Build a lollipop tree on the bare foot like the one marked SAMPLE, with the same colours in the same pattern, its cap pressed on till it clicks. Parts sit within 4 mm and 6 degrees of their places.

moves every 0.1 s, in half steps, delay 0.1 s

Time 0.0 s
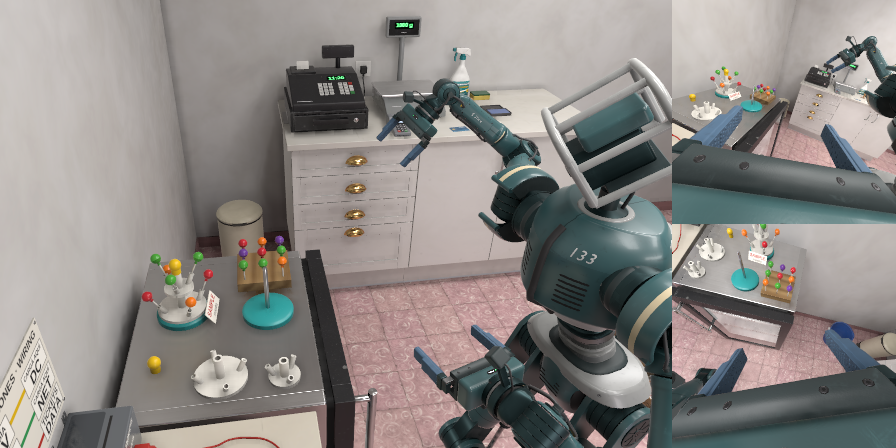C531 R538649594435575486451472583110e633655598 L549662424457509590590499543110e629706368

hold
B501499499
B503496495
B507491489
B510485483
B513481479
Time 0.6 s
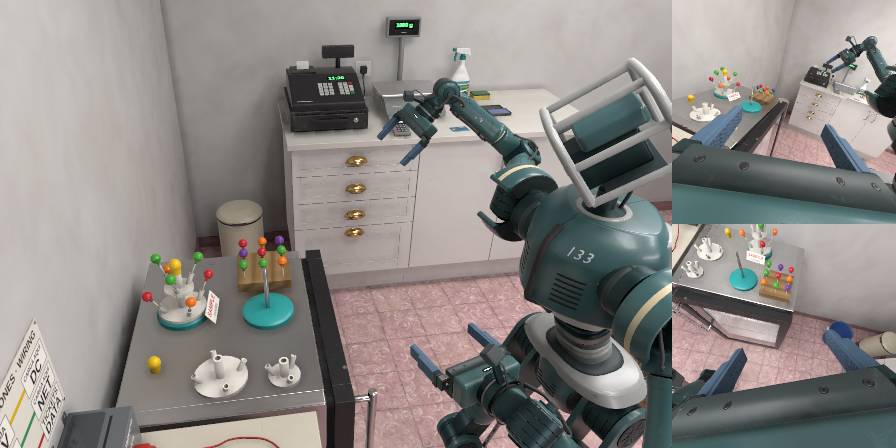C531 R538649596435575488452472583110e633655599 L547662426458509590591499542110e626706369

B516477474
B519473469
B521469465
B522466462
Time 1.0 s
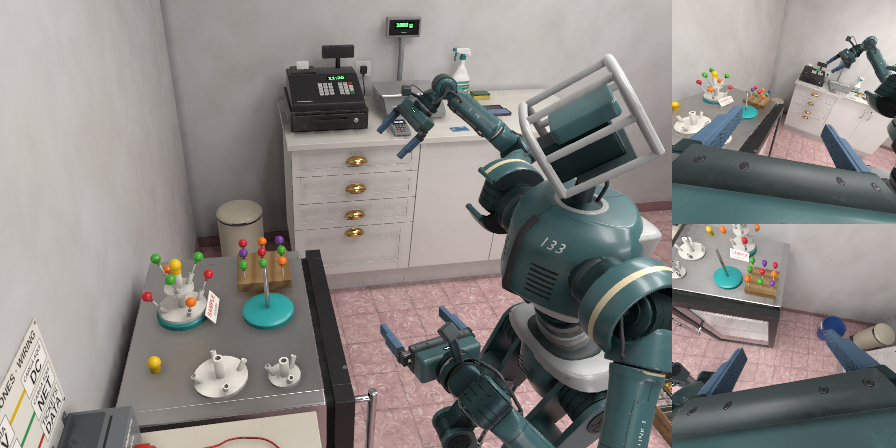C531 R538649610434575492458472587110e633655606 L534662440465509593594499535110e609706377

B524464459
B525462457
B527461456
B527460455
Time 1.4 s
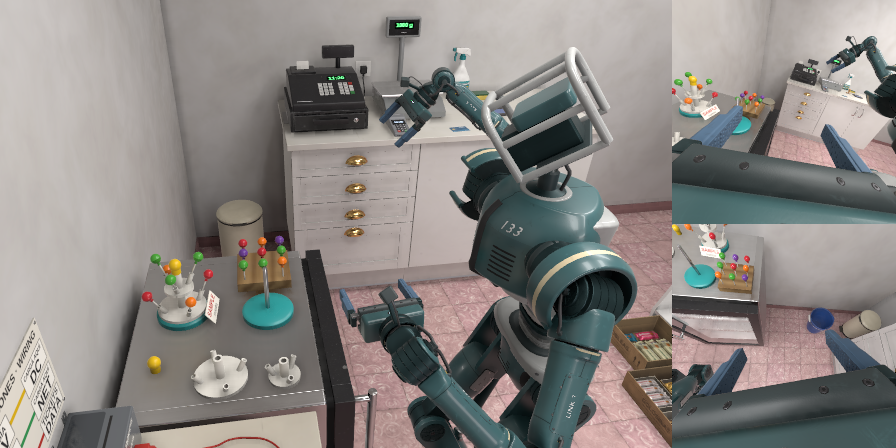C531 R540649631433575500469472591110e634655616 L517662463476509597597499524110e584706392

B527460454
B526460454
B526461456
B525463458
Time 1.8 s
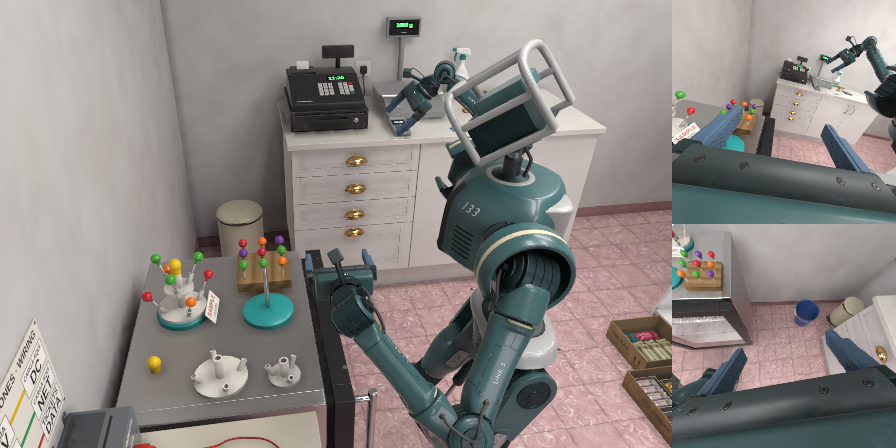C531 R546649655434575509481472594110e637655628 L500662491489509599599499511110e557706412

B524465460
B522468463
B520471467
B517474471
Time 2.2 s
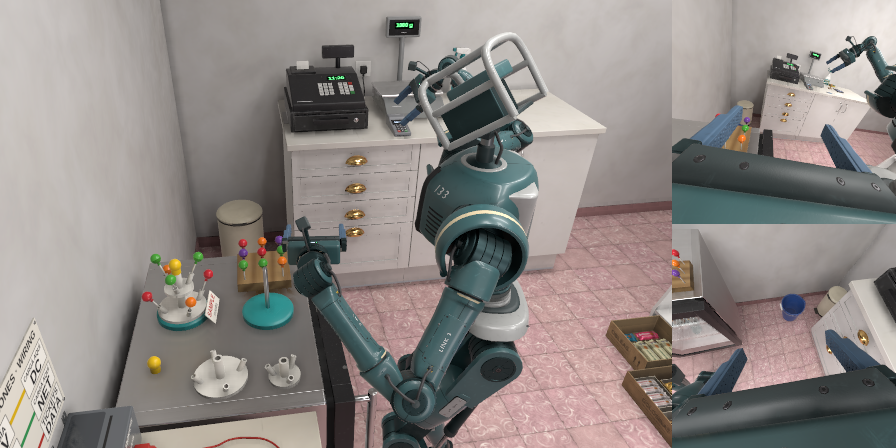C531 R553649676436575516492472596110e640655638 L488662518501509600600499499110e536706432

B514479476
B512483481
B509488486
B505492491
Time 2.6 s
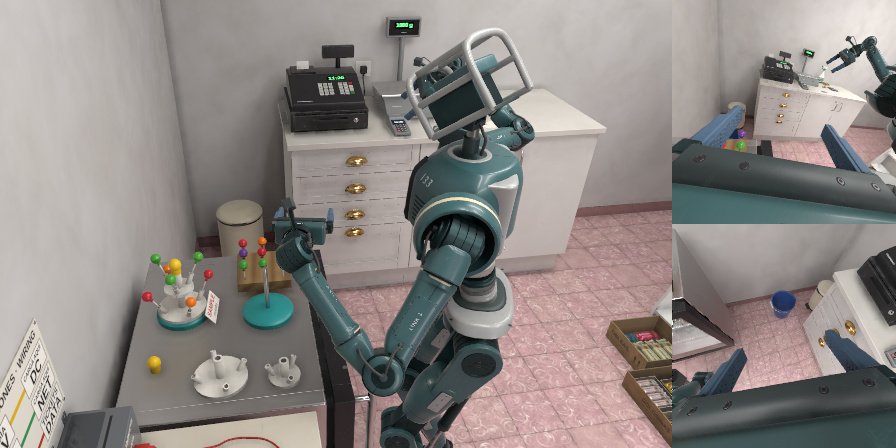C531 R559649688437575521499472596110e643655644 L483662536508509599600499492110e524706447

hold
hold
hold
hold
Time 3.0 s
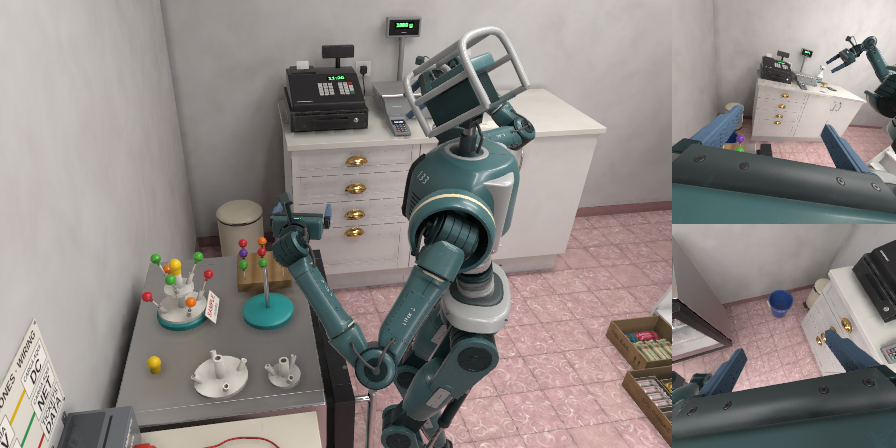C531 R561649690437575522501472596110e644655645 L482662539509509599600499491110e522706450

hold
hold
hold
L498500499498500499460
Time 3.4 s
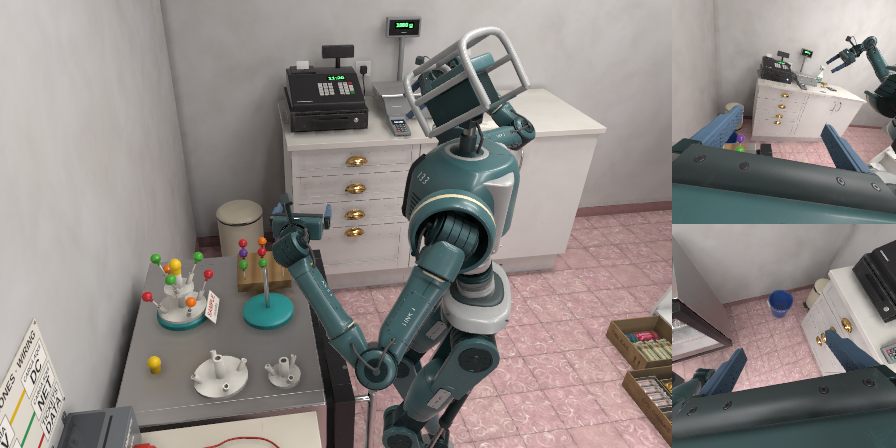C531 R561649690437575522501472596110e644655645 L482662539509509599600499491110e522706450

L492496495494498498460
L483492489487496494460
L471486482478494491460
L462482474471492486460
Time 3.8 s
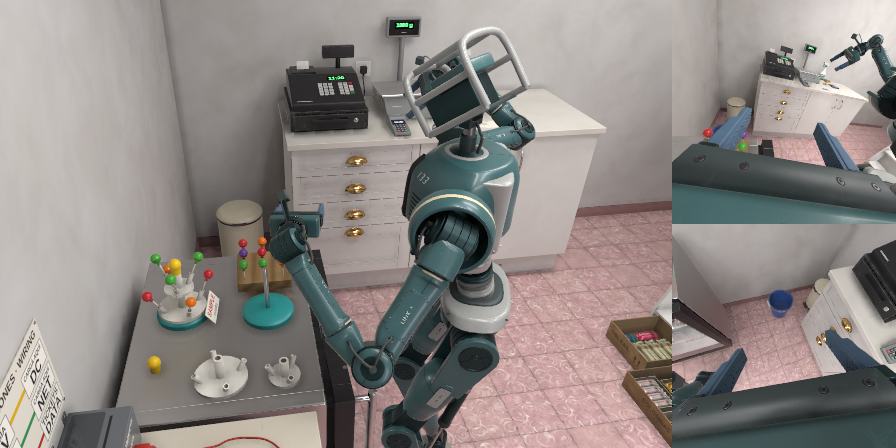C531 R561649690437575522501472596110e644655645 L480661538508515598600495493083e520703448

L457480470466490486500
L458480469466488486500
L458480469466488486500
L458480469466490486500
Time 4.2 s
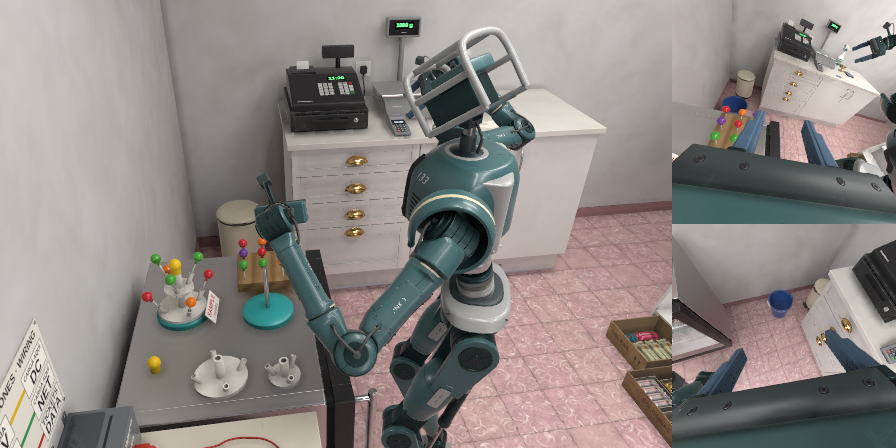C531 R560649690437575522501472596110e644655645 L471657531504537593599484503048e510690443

L458480469465490485500
L459478467465488485500
L459478467466488486500
L459480467466490486500
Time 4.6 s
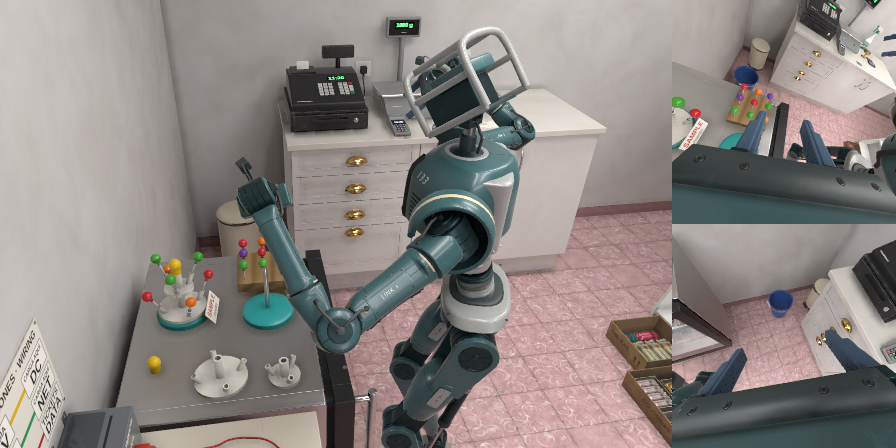C531 R560649690437575522501472596110e644655645 L463653525503559581596475515048e501676443

L459480467466490486500
L460480465466488486500
L461486461465486487500e481430512
L461496456467484489500e492430497
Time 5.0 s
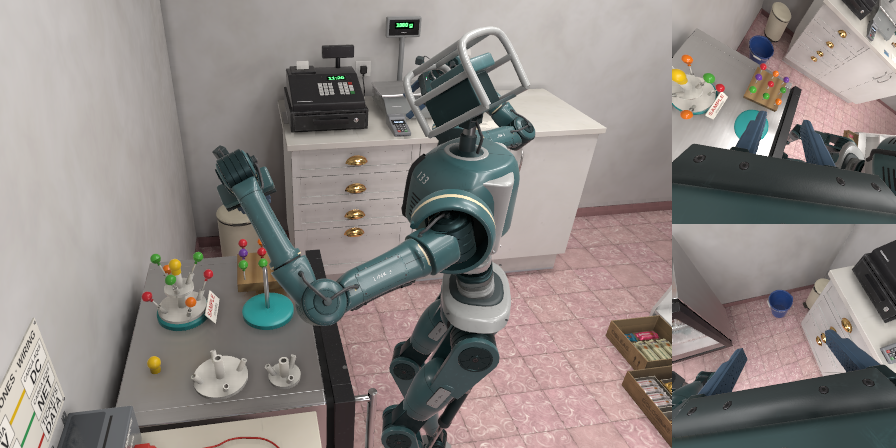C531 R560649690437575522501472596110e644655645 L454649517504576565591470529048e494662448

L461512449470478491500e507440478
L463528443474472496500e517458466
L467548436478468500500e529476450
L472562435482466505500e535496444
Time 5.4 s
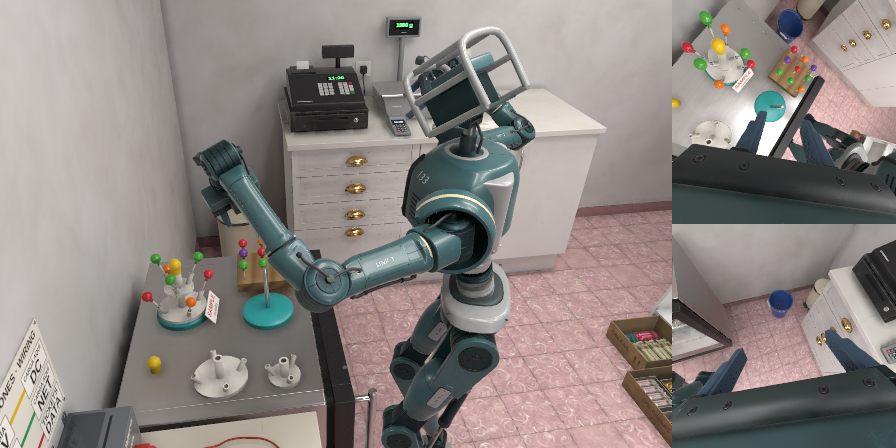C531 R560649690437575522501472596110e644655645 L446652506499588548582473550048e494650444

L477574436487466509500
L480580435489466510500
L481584436491464511500
L482586434492464512500
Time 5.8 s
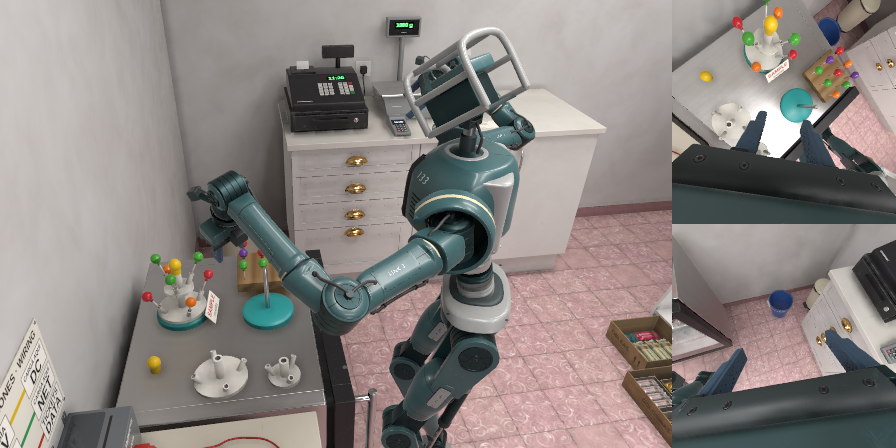C531 R560649690437575522501472596110e644655645 L442668493484591538568483571048e503652433

L482586434492464512500
L484584433492464512500
L484584433491464514500
L484584435491464514500
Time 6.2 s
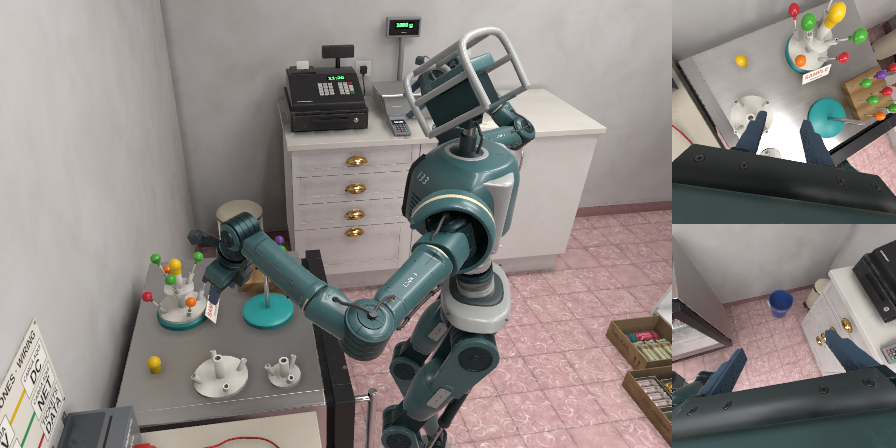C531 R560649690437575522501472596110e644655645 L439686479468591526549492587048e514656423

L485580441492468509500
L489574450493474507500
L493560470496484507500
L499544487
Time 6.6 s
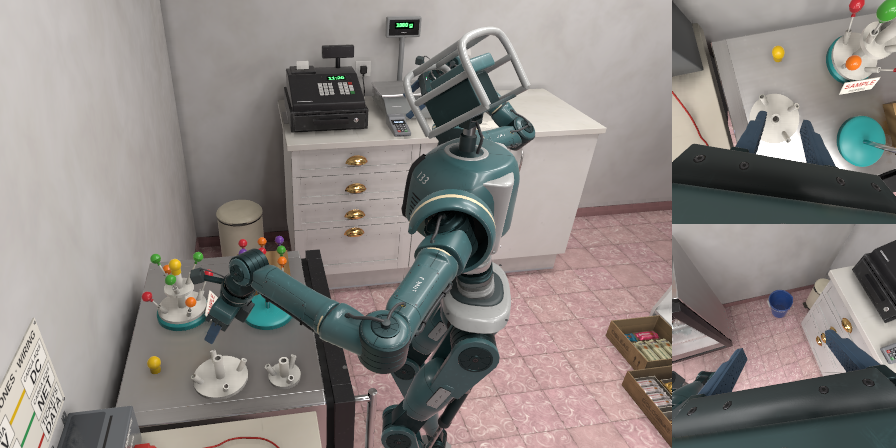C531 R560649690437575522501472596110e644655645 L436702468457589513529500596048e521659418

L499522497
hold
hold
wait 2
L501524498500498500500
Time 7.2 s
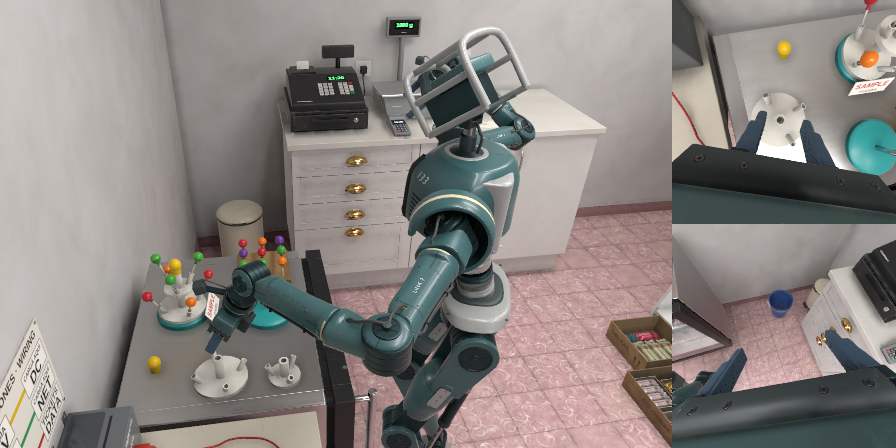C531 R560649690437575522501472596110e644655645 L436706467456589513528500596048e522660418

L504550498
L502566497
L498566499
L492556502
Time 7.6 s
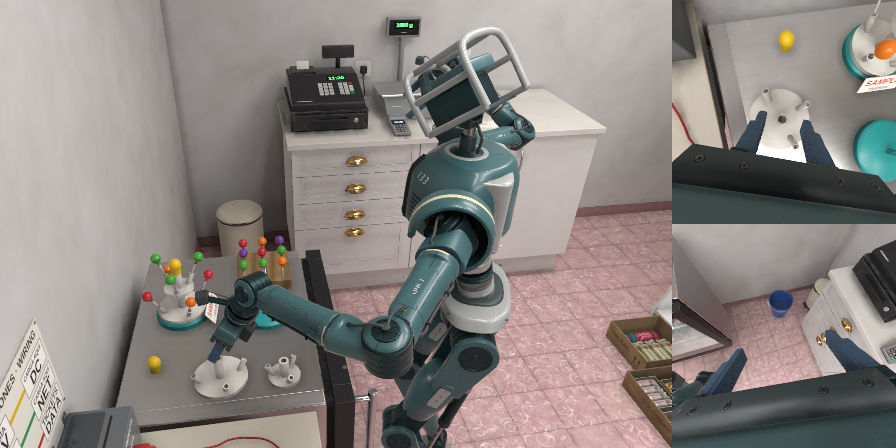C531 R560649690437575522501472596110e644655645 L436715467456589512528500596048e523661418

L491544504
L492522502
L497508501
hold
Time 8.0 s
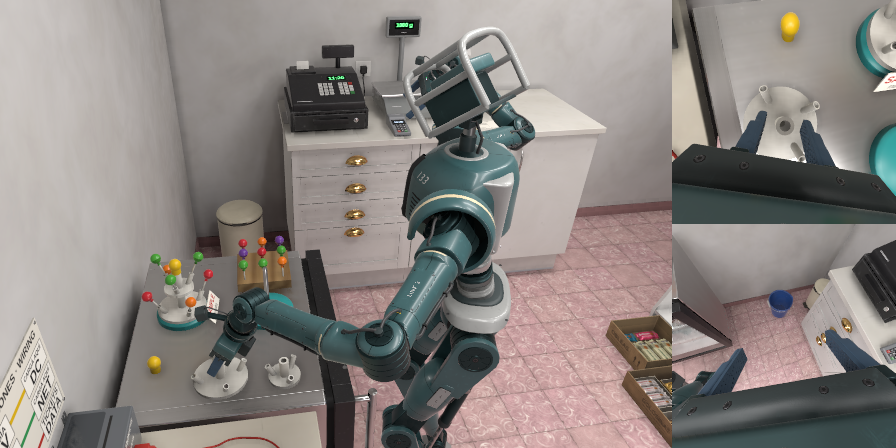C531 R560649690437575522501472596110e644655645 L435724467456589513528500596048e521665420

L500500500500500500466
hold
hold
hold
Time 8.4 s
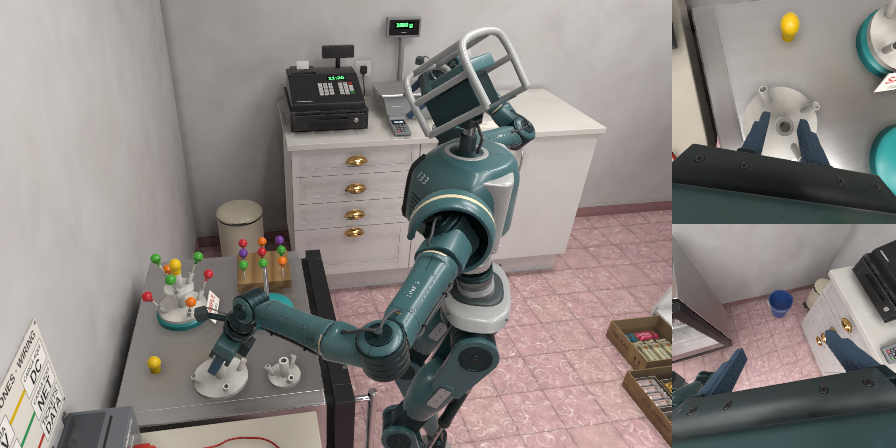C531 R560649690437575522501472596110e644655645 L435724467456589513528500596034e521665420

hold
hold
hold
hold
L501476503
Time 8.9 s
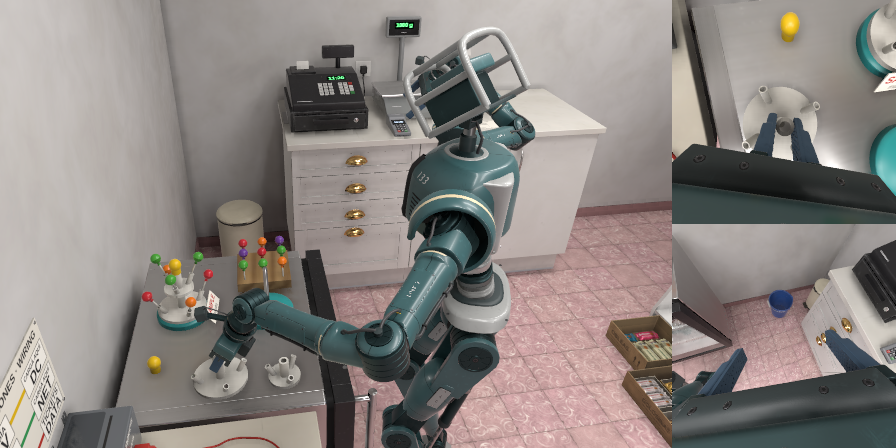C531 R560649690437575522501472596110e644655645 L435724467456589513528500596021e521665420

L506452506
L522428521500502500500
L539420539
L552416552500504500500
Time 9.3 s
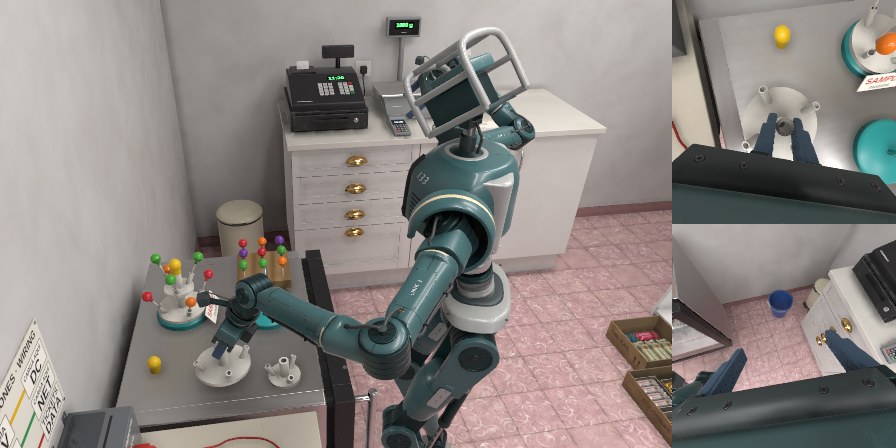C531 R560649690437575522501472596110e644655645 L438713470457589513528500596021e522662419

L561418557500506500500
L562420559500506500500
L562422559501506498500
L556426557501506498500
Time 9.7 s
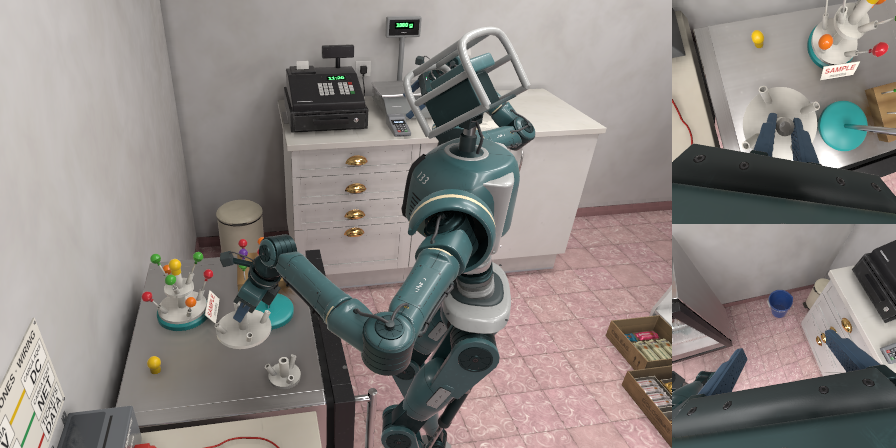C531 R560649690437575522501472596110e644655645 L450696482457589514531500595021e523659418

L552432552501506498500
L541448540
L528464527500502500500
L513482513
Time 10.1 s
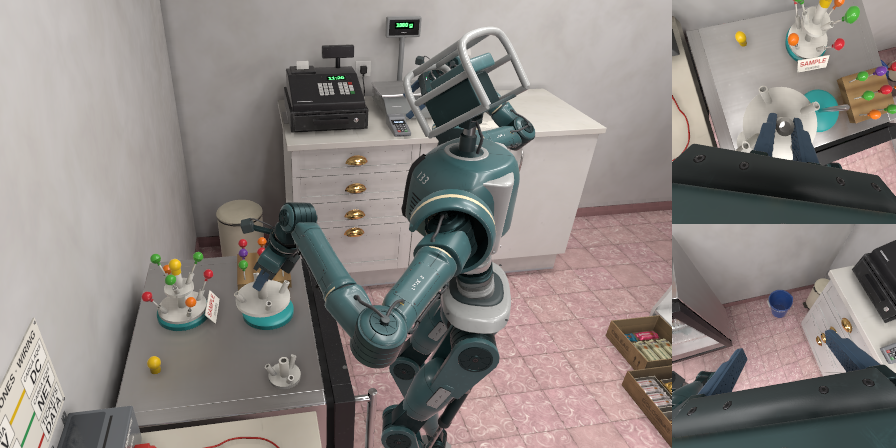C531 R560649690437575522501472596110e644655645 L459684491458589516534500594021e519657420

hold
hold
L500500500
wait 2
L497500524
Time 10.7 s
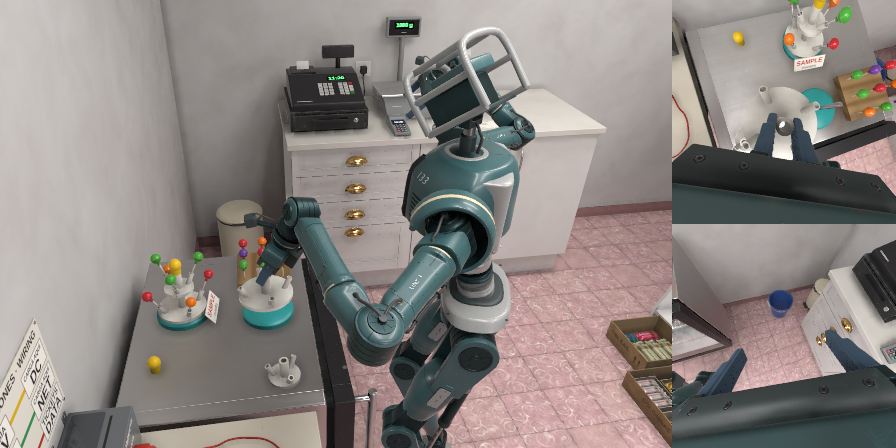C531 R560649690437575522501472596110e644655645 L460683492458589516535500594021e518657420

L494500551
L490500583
L488500604e420512582
L489500611e422508590
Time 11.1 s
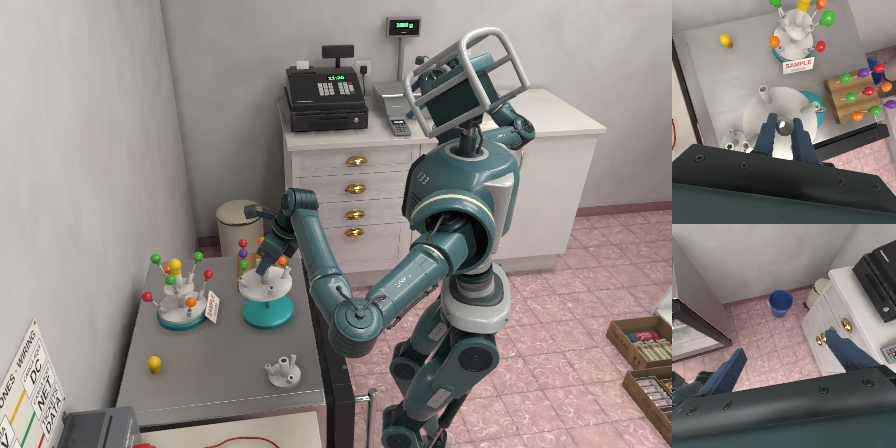C531 R560649690437575522501472596110e644655645 L459683504458589516535500594021e509659427

L488500601
L492510573
L495520542
L498526518
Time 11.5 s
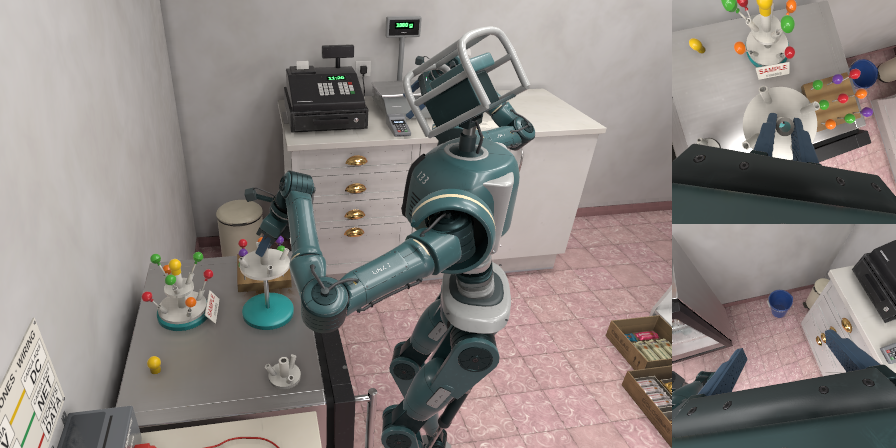C531 R560649691437575522501472596110e644655645 L456684522458589515535501594021e495661444

L501522506
L500518500
L501516498
L502512501500502500500
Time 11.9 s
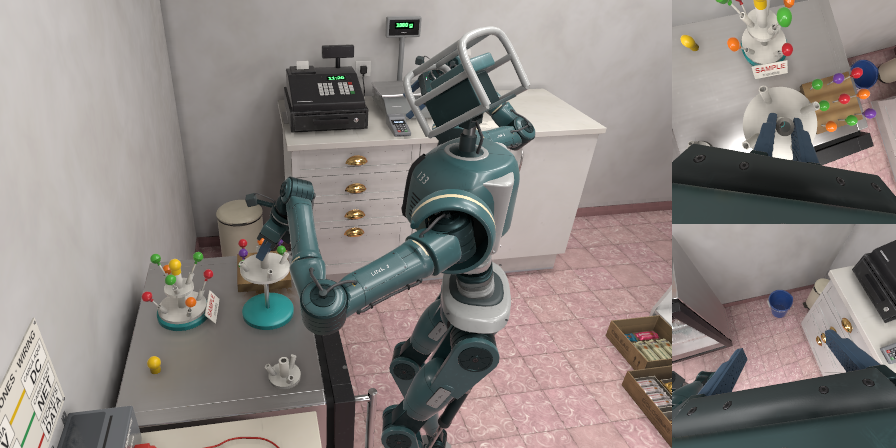C531 R560649690437575522501472596110e644655645 L456689524457589515535500594021e495663446

L502504501
hold
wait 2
L502522501
L502544501
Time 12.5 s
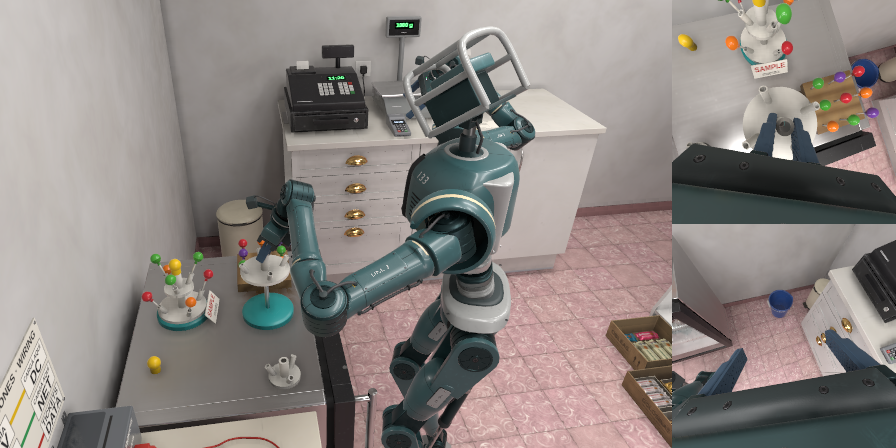C531 R560649690437575522501472596110e644655645 L456690524457589516535501594021e496664445

L500562500
L500568500
L500574500
L500572500
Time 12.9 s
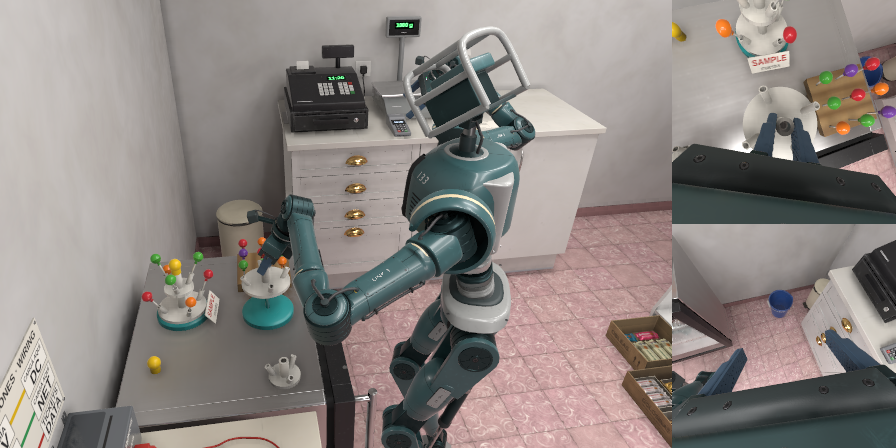C531 R560649690437575522501472596110e644655645 L456701524458589516535500593021e498669444

L503568499
L503558499
L500544500
L500530500
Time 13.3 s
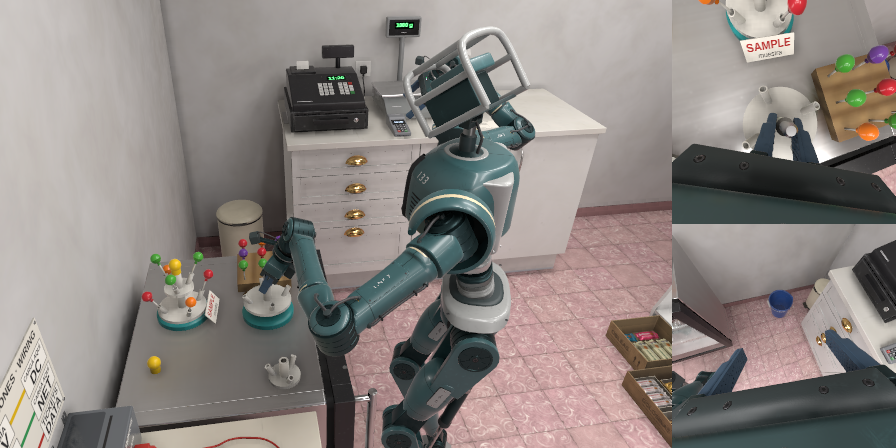C531 R560649690437575522501472596110e644655645 L456715524457589516535500594021e501675443

L500514500
hold
hold
L500502500500500500521
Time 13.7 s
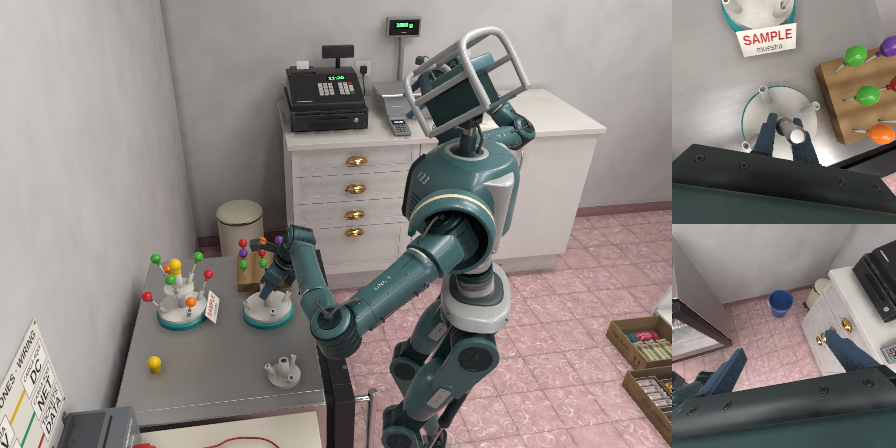C531 R560649690437575522501472596110e644655645 L456719524457589516535500593021e501676443

hold
hold
L500500500
hold
